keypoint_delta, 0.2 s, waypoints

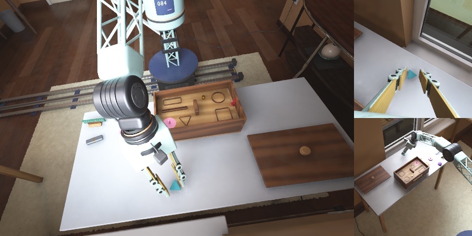R -75 575 107, 20 91 -35, -86 0 -50, 46. Camera 1363, -9 84 53, 99 10 0

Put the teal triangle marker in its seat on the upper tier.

R499513502502498496502498496
